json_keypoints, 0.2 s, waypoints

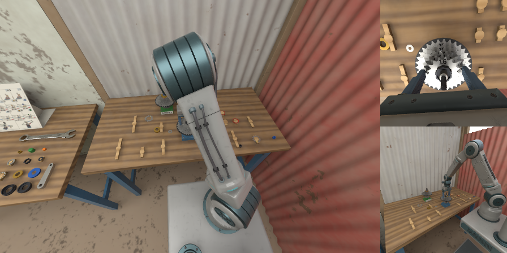R 490 93 132, 1 -1 -100, 1 -100 1, 79. Base. Head -7 52. Camera -2 141 730, 61 -7 -79, -12 -99 0
{"arm": {"points": [488.0, 93.3, 252.0, 489.1, 142.3, 131.7, 490.5, 43.1, 132.2]}, "base": [0.0, 0.0, 0.000], "head": [-0.119, 0.914]}

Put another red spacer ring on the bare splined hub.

{"arm": {"points": [495.1, 92.0, 282.0, 496.0, 139.6, 161.2, 497.4, 40.4, 162.9]}, "base": [-0.1, 0.0, 0.000]}
